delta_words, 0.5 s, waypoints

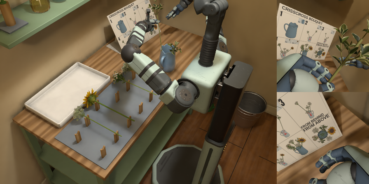R 208 958 1685, -70 41 -58, -15 71 68, 20, tips 12 23 105, 20 56 105, 5 55 106, -9 34 56. L 112 838 1416, 84 18 51, 53 -43 -73, 3, tips 13 -30 104, 20 -45 105, 5 -45 105, -8 -34 54. Base. Camera 1184, 0 71 70, 100 0 0

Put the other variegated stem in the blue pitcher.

R right 1 down 1 away 1 open 1t500500500i500500500m500500500r500500499 L right 48 down 21 away 68 tipaway 8 cw 5 tipleft 4 close 3t500498500i500501500m500501500r500500500 B500500500
